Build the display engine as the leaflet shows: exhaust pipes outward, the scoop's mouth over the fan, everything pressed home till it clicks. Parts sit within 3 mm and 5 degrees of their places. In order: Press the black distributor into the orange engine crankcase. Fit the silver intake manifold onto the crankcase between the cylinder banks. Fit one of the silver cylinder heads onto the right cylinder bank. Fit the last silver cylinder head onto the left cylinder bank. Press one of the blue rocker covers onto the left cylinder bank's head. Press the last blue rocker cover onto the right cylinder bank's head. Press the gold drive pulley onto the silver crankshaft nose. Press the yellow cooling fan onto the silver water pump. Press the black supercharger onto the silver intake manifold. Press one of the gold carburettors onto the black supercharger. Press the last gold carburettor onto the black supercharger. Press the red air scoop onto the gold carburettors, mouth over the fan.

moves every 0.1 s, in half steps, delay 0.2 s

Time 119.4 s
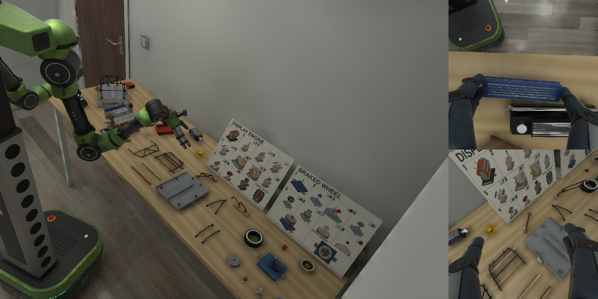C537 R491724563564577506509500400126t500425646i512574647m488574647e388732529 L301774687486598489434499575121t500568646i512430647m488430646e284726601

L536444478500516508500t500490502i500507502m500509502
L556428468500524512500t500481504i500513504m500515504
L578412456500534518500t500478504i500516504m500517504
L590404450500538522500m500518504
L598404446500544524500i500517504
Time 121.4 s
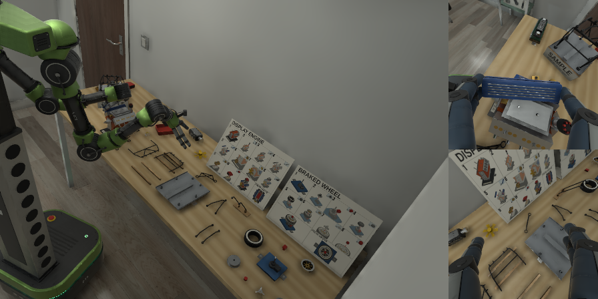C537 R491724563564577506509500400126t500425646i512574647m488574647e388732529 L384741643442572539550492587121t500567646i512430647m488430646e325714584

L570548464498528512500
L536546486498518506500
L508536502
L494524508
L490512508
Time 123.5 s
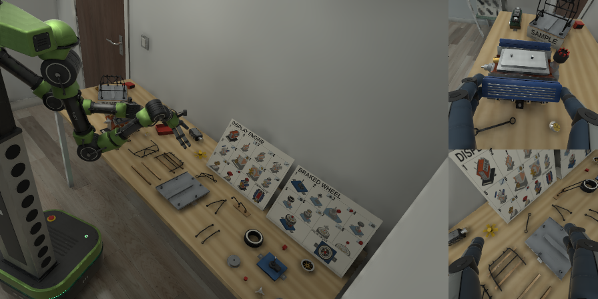C537 R491724563564577506509500400126t500425646i512574647m488574647e388732529 L404754634446564554571500570121t500567646i512430647m488430646e336705579

L494504502
L494504502
L492504502
L492506504
L492504504
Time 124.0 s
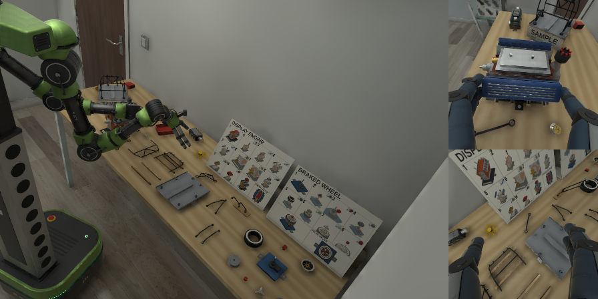C537 R491724563564577506509500400126t500425646i512574647m488574647e388732529 L403755635446564555571500570121t500567646i512430647m488430646e336705579

L494502502i500516503
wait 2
L492504504t500470503i500523504m500526504
L490508506t500467503i500526505m500528505
L486514508t500467503m500529505
L484516510500500502500i500527505
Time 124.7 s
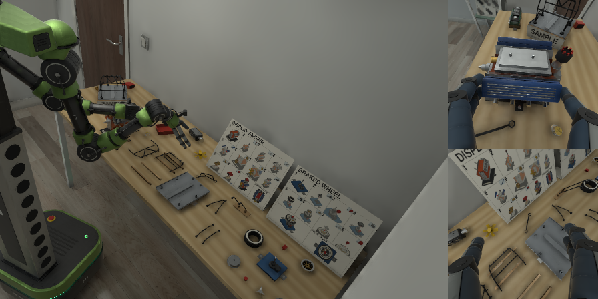C537 R491724563564577506509500400126t500425646i512574647m488574647e388732529 L403756635446564555571500570120t500567646i512430646m488430646e335706579

L482520512
L482520512m500528505
hold
hold
L488508504
L494498498
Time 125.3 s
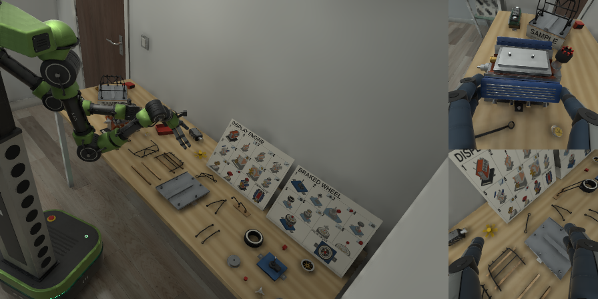C537 R491724562564577506509501400126t500425646i512574647m488574647e388732529 L402756635446564555571500570120t500566646i512429646m488429646e336706580

L498494496
L498490496
L498490496
hold
hold
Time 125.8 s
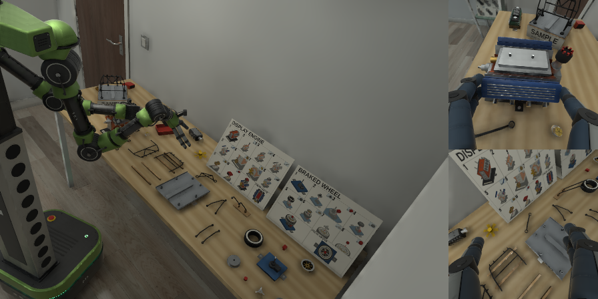C537 R491724564564577506509500400126t500425646i512574647m488574647e388732530 L403756635446564555571500570120t500566646i512430646m488430646e336706579

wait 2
L496494498t500475503i500520504m500521504
L496496500t500492502i500507502m500507502
L496498500t500501500i500499500m500499500
Lt500502500i500498500m500498500
Lt500503500i500497500m500497500
Lt500503501i500497500m500496500
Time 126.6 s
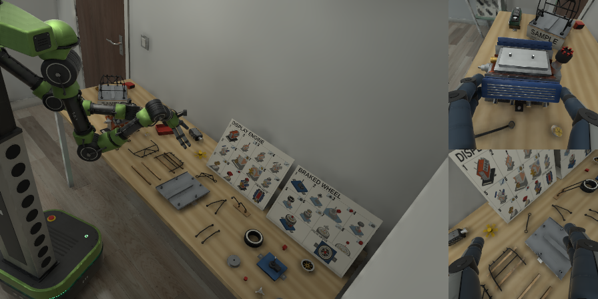C537 R491724563564577506509500400126t500425646i512574647m488574647e388732529 L402756635446564555571500570124t500568645i512428646m488428646e336705579

L496500498t500509499i500494498m500495499
Lt500507499i500497499m500498500
Li500499500
Li500501500m500501500
hold
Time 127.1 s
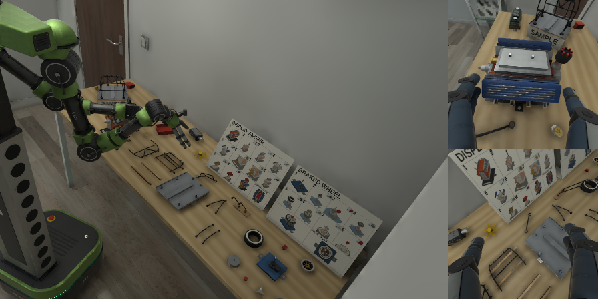C537 R491724563564577506509500400126t500425646i512574647m488574647e388732529 L402756635446564555571500570126t500577645i512423645m488422645e336705579

hold
L500494496
L504486494
L510472494500500498500
L514460502498498496500t500494501i500503501m500503501
L512446542494492486500t500486501i500510501m500511501
L506438588488484476500t500489501
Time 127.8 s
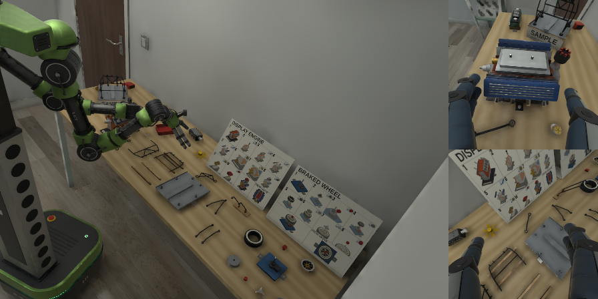C537 R491724563564577506509500400126t500425646i512574647m488574647e388732529 L403754635446564555571500570126t500578644i512424645m488423645e336705579

L494440626482476468500t500488500i500514501m500513501
L484450642480474462500t500488500i500513500m500513500
L470462648478472460500t500488500i500513500m500513500
L458474646478470458500t500489500i500512500m500512500
L444490642478470456500t500488500i500512500m500512500
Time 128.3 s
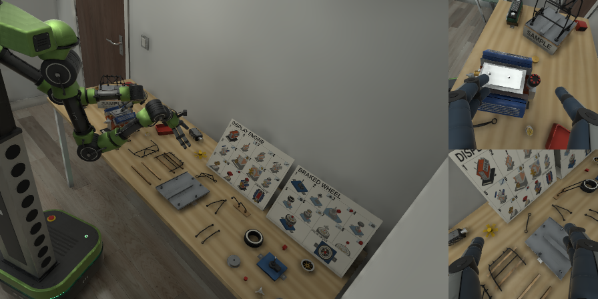C537 R491724563564577506509500400126t500425646i512574647m488574647e388732529 L405743653452577542562496579104t500560646i512440647m488439647e338701590

L434510632478470456500t500488500i500512500m500513500
L422544610478470456500t500488500i500512500m500512500
L418578584478470458500t500488500i500512500m500512500
L420608554480472458500t500497500i500503500m500503500
L426620534480474462500t500488498i500510499m500510499
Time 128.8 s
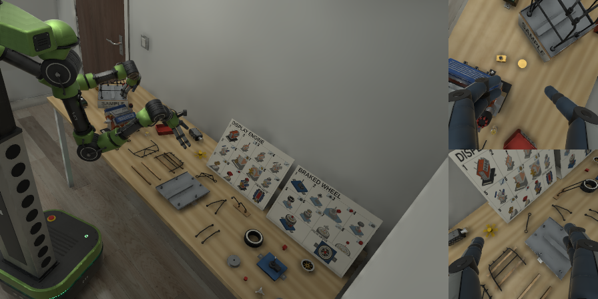C537 R491724563564577506509500400126t500425646i512574647m488574647e388732529 L394743682473595518540494591068t500542646i512458646m488458646e329700609

L442610518484480470500t500499500i500501500m500501500
L460590510488486478500t500488498i500509499m500509499
L478562504494492486500t500501501i500501501m500501501
L488538500
L496520498
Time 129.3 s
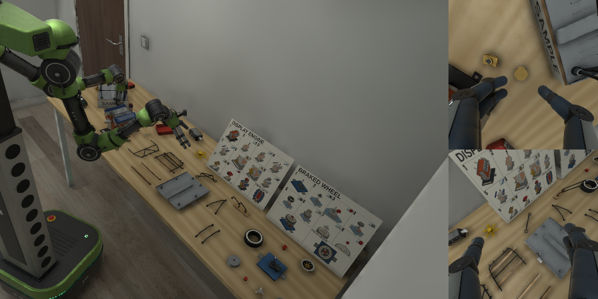C537 R491724563564577506509500400126t500425646i512574647m488574647e388732529 L380768691498600501522500598044t500530645i512468646m488469646e314710613

Lm500499500
L498502500
hold
hold
L498508496
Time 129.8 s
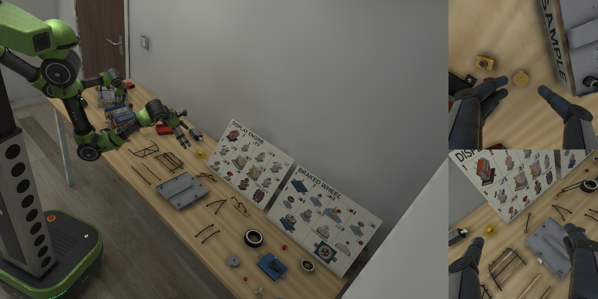C537 R491724563564577506509500400126t500425646i512574647m488574647e388732529 L379772691500600500521500598048t500533646i512468647m488468647e314710613

L500518494
L500530492
L502536494
L500538494
L500538496
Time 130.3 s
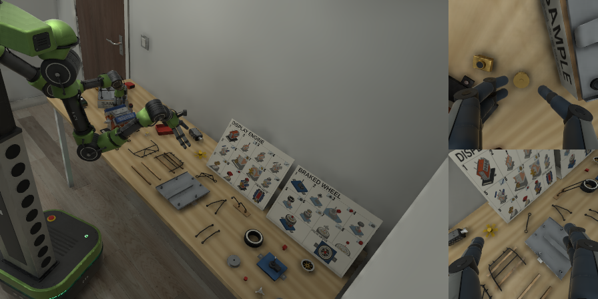C537 R491724563564577506509500400126t500425646i512574647m488574647e388732529 L380777690500600500521500598048t500533646i512468647m488468647e314710613

L498534498
L498528498t500499500i500501500
L498518498t500495499i500504499m500503499
L498512500t500498500i500502500m500502500
Lt500495499i500504499m500504499
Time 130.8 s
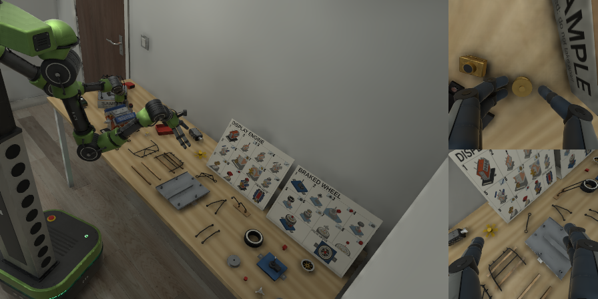C537 R491724563564577506509500400126t500425646i512574647m488574647e388732529 L380784690500600500521500598047t500532646i512468647m488468647e316708614

Lt500501500i500501500m500501500
L496502498500498500500t500502500i500501500
Lt500497500i500504500m500503500
Lt500496500i500510500m500510500
hold
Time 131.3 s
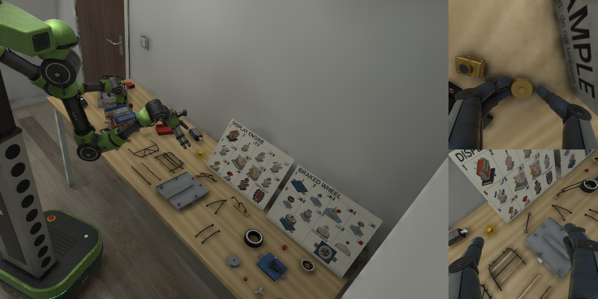C537 R491724563564577506509500400126t500425646i512574647m488574647e388732529 L380785690500600500520500598042t500530645i512471646m488471646e316708614

Lt500496500i500504500m500504500
Lt500496500i500503500m500503500
Lt500496500
Lt500499500
Lt500495499i500504499m500504499
Lt500488496i500509497m500509497
